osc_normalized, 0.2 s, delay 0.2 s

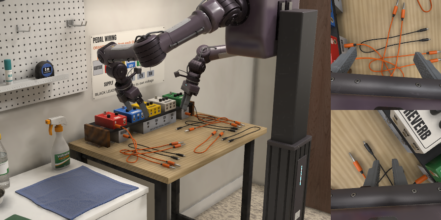R 516 -144 99, 17 26 -95, 84 -55 0, 23. L 444 266 184, -10 -46 -88, -98 21 0, 110. Base. Camera -833 1640 741, 61 -74 -28, -77 -64 1

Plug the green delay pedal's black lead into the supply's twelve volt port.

[-0.036, 0.088, -0.056, -0.002, 0.002, 0.247, 0.59, 0.000, 0.002, 0.000, 0.000, 0.000, 0.000, -1.00, 0.000, 0.000, 0.000]
